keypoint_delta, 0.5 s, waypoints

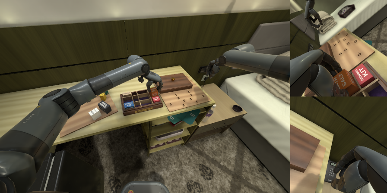R 431 419 591, -1 100 -1, 2 1 100, 13, tips 17 32 124, 25 62 125, 6 62 124, -13 40 66. L 58 468 503, 0 100 0, -96 0 -27, 40, tips 17 -16 123, 26 -73 124, 6 -73 124, -14 -43 56. Base. Camera 560, 0 73 69, 100 0 0

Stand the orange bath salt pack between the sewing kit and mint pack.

R500500500500499504500499495t500501499i500500500m500500500r500500500 L500528500514499503486500496t501492499i500505499m500503500r500500500 B500500500
